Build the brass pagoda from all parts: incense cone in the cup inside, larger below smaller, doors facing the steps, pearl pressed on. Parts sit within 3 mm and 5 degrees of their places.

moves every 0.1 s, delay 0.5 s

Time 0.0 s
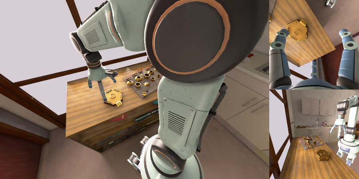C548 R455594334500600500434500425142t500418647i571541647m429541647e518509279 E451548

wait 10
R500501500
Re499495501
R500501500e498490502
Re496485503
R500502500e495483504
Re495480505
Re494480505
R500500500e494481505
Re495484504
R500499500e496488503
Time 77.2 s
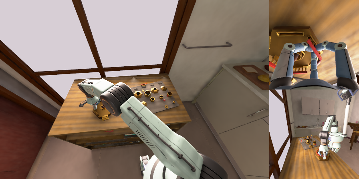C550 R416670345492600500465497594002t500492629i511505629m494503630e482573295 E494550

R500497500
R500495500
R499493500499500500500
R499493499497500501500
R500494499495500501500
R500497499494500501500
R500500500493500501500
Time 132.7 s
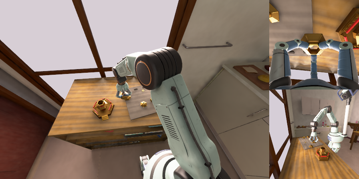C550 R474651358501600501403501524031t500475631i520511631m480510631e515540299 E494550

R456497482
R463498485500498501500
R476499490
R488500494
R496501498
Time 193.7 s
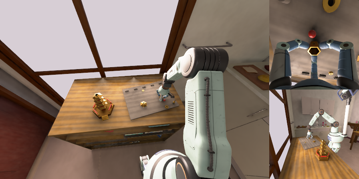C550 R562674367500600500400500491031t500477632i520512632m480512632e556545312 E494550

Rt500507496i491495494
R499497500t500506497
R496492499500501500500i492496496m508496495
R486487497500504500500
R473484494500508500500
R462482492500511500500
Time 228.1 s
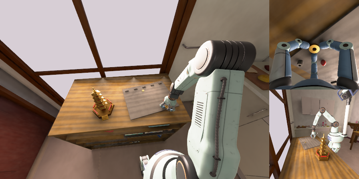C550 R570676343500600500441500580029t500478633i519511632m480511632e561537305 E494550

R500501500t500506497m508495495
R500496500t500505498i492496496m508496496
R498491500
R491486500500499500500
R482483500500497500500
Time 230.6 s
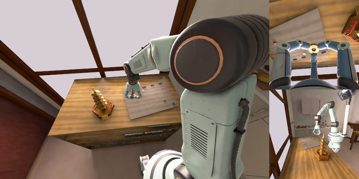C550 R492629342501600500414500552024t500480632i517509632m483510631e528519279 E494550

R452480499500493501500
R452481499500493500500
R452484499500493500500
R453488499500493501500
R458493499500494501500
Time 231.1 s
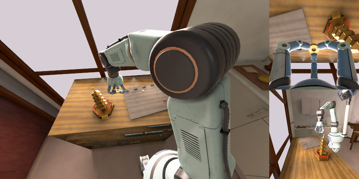C550 R469616341501600500409501541024t500480632i517509632m483510631e520522280 E494550

R465496499500495501500
R477499499
R488501500500498500500
R496502500
R499503500
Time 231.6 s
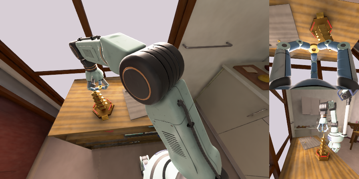C550 R441606341501600500404501528024t500480632i517509632m483510631e503534284 E494550

R500503500
hold
hold
hold
R500501501
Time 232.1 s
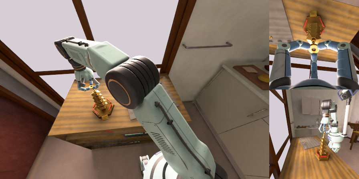C550 R432606340501600500403501523024t500480632i517509632m483510631e498539285 E494550

R500502502499500500500
R501505502
R501508503498500500500
R501509502
R500509501
R500508500
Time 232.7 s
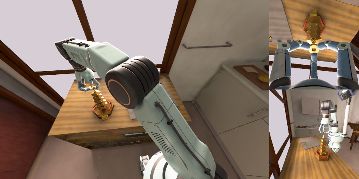C550 R432607341500600500403500523024t500480632i517509632m483510631e498539285 E494550

R500509500
R500509501
R500508501
R500507500
R500507500
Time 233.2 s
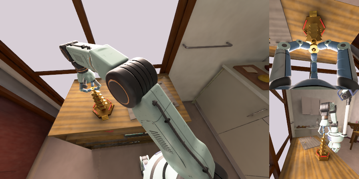C550 R432612341500600497403501523024t500480632i517509632m483510631e497541287 E494550

R500505500
R500504500
hold
Ri492497495m507495496
R500501500
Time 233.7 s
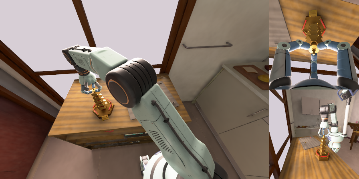C550 R432616342500600497403501523024t500480632i517509632m483510631e497542287 E494550

hold
Rt500503498i494498496m505497497
Rt500501499i498499499m502499499
R500500500t500499500i501500500m499501500
R500499500t500497500i503501500m498502500
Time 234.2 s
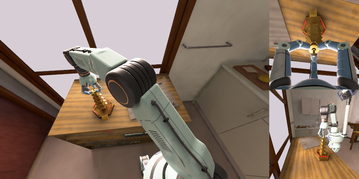C550 R432617342500600497403501523024t500480632i517509631m483509631e497542287 E494550

R500498500t500495500i504502500m496502500
R500493500m497502500
R500487500i503502500
R502483501t500499501i503502501m498501501
R505482503i502502501m499501501
R512483507m499501501
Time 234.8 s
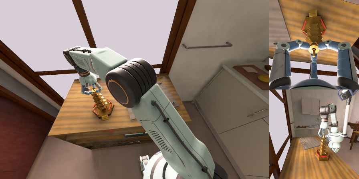C550 R432617342500600497403501523027t500478632i518509632m481510631e497542287 E494550

R520485511500499500500
R527491515500498500500
R531498517
R532505518500498500500
R532510518
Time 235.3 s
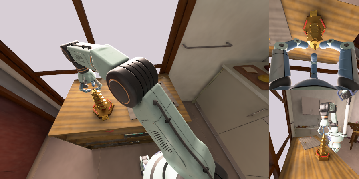C550 R434609343500600498403501523036t500474632i522512632m478512632e499540287 E494550

R532516518500498500500
R532519518501498500500
R532521518
R532524518501498500500
R531526518
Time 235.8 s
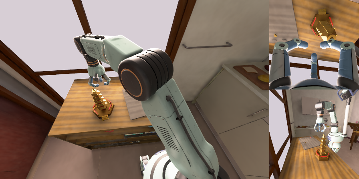C550 R449608351500600498402500520036t500474632i522513632m477513632e508535289 E494550

R532527517500498500500
R532529517
R532529518501498499500
R532530518501498499500
R531530518501498500500
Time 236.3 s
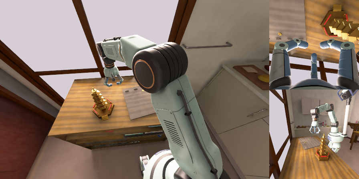C550 R466619361500600498401500517036t500474632i522513632m477513632e515534294 E494550

R532531518
R532530518501499500500
R532530517501498500500
R532529517
R532528518500498500500
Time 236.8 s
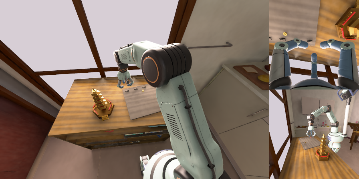C550 R484635370500600499401500514036t500474632i522513632m477513632e521539301 E494550

R532528518500498500500
R532527518501498500500
R531525517
R528523516501499499500
R524520513501498499500
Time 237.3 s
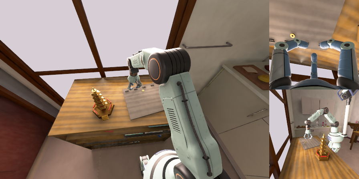C550 R501651380500600499401500511036t500474632i522513632m477513632e527547310 E494550

R515516508
R508513504
R503509502
R501505501
R500503500
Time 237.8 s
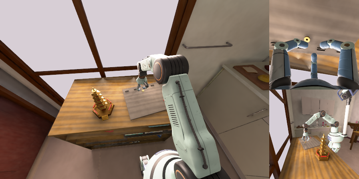C550 R518665389500600500400500507036t500474632i522513632m477513632e533556318 E494550

hold
hold
hold
R500505498t500502499i498499499m502499499
R500510497t500504499i495497498m505497498
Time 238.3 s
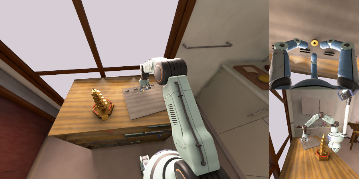C550 R521670391500600500400500506036t500474632i522513632m477513632e534559320 E494550

R500512498t500502499i498499499m502499499
R500511499t500504499i496498498m504498498
R500509499t500499501i501501502m499501502
R500507500t500499501
Ri502501502m498501502
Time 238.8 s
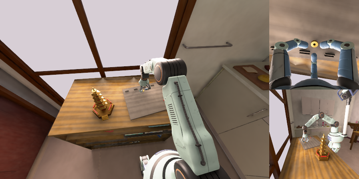C550 R521673390500600500400500506033t500475632i521512632m479512632e534560320 E494550

hold
Ri502501501m498501501
Rt500499501
Rt500505501i497498501m503498501
hold
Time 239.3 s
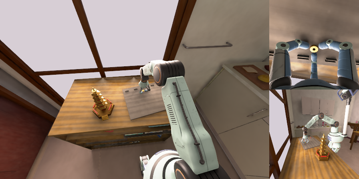C550 R521676390500600501400500506030t500476632i520511632m480511632e534562321 E494550

Ri496498500m504498500
Rt500504500i496498500m504498500
Rt500503500i496498500m504498500
Rt500503500i496498500m504498500
Rt500499499i499499499m501499499
Rt500502498i496498497m504498497
Rt500504497i493496495m507496495
Rt500506497i492496495m508495495
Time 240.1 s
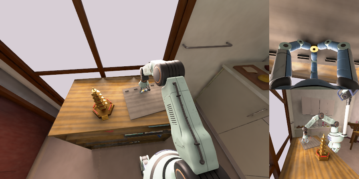C550 R521676390500600501400500506022t500482632i516509632m484509632e534562321 E494550

hold
R500495500i493496496
R500489500
R500483500
R498479499
R492475496
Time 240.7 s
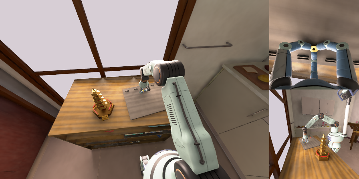C550 R521676390500600501400500506017t500483631i514508631m486508631e534562321 E494550

R485473491
R475471486
R467470482
R462469479
R460467478
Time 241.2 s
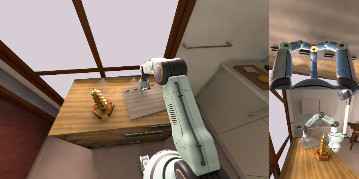C550 R520669389500600501400500507017t500483632i514508631m486508631e534556318 E494550

R461467478
R460467478
R460467478
R460466478
R461467478
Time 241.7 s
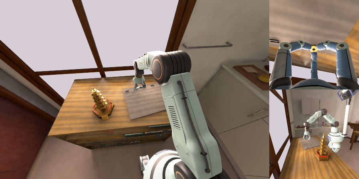C550 R504652380500600501400500506017t500483632i514508631m486508631e527544308 E494550

R461467478
R461468479
R460469479
R460471478
R460472478i493495496
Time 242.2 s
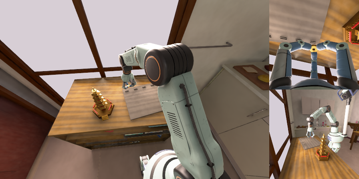C550 R482634368500600501400500507017t500483632i514508631m486508631e519535297 E494550

R461475478
R461477478
R461480479
R461484479
R464491480
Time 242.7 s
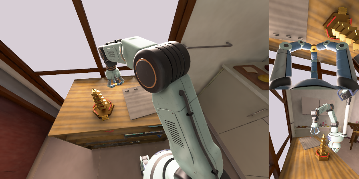C550 R461617357500600501400500507017t500483632i514508631m486508631e512533290 E494550

R471496484
R481499489
R491501495
R497503499
R499504500
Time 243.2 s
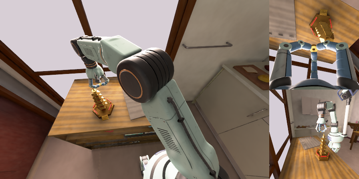C550 R440606345500600501400500507017t500483632i514508632m486508631e502536286 E494550

hold
R500501500
hold
hold
R499504501499500500500
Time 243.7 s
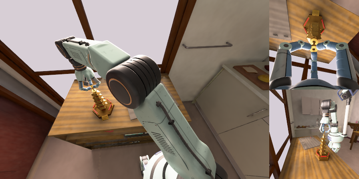C550 R432606341500600500400500507017t500483632i514508632m486508631e498539285 E494550

R499507502498500500500
R499509502498500499500
R500509501i493494495m507495496
R500508501499500500500
R500507500
R500508500
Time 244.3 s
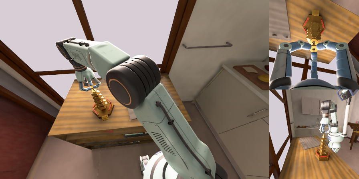C550 R432608341500600499400500507017t500483632i514508632m486508631e498540286 E494550

R500507500
R500505500
R500503500
R500502500
hold
